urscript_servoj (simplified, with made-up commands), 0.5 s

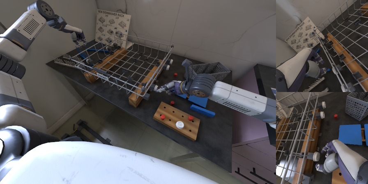R joints 75 44 -85 119 60 -53 124, 495 1 88, -12 82 -56, 84 -22 -50, 27, tips 15 17 124, 15 76 125, 6 44 73, -10 40 64, -21 39 58. L joints 92 65 -75 56 97 -71 -26, 630 560 200, 0 0 -100, -97 25 0, 5, tips 15 -32 125, 15 -61 126, 6 -44 74, -10 -40 66, -22 -39 60. Torso joints 566. Base. Camera 122 21 511, 59 17 -79, 28 -96 0
right: servoj([1.3067, 0.7700, -1.4804, 2.0800, 1.0397, -0.9192, 2.1632])
right: rq_move(183)
right: set_thumb([0.015, 0.017, 0.124])
right: set_index([0.015, 0.076, 0.125])
right: set_middle([0.006, 0.044, 0.073])
right: set_ring([-0.010, 0.040, 0.064])
right: set_little([-0.021, 0.039, 0.058])
left: servoj([1.6093, 1.1351, -1.3122, 0.9709, 1.6893, -1.2325, -0.4511])
left: rq_move(240)
left: set_thumb([0.015, -0.032, 0.125])
left: set_index([0.015, -0.061, 0.126])
left: set_middle([0.006, -0.044, 0.074])
left: set_ring([-0.010, -0.040, 0.066])
left: set_little([-0.022, -0.039, 0.060])
set_torso([0.566])
set_base([0.000, 0.000, 0.0000])

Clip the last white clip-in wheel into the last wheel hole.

right: servoj([1.3320, 0.9094, -1.4631, 2.1659, 1.1025, -0.8727, 1.9796])
right: rq_move(166)
right: set_thumb([0.015, 0.013, 0.124])
right: set_index([0.015, 0.081, 0.125])
right: set_middle([0.006, 0.044, 0.074])
right: set_ring([-0.010, 0.040, 0.065])
right: set_little([-0.021, 0.039, 0.059])
left: servoj([1.6079, 1.1345, -1.3118, 0.9717, 1.6883, -1.2315, -0.4499])
left: set_thumb([0.016, -0.032, 0.125])
left: set_index([0.016, -0.061, 0.125])
left: set_middle([0.006, -0.044, 0.073])
left: set_little([-0.021, -0.039, 0.060])
set_base([0.000, 0.000, 0.0004])
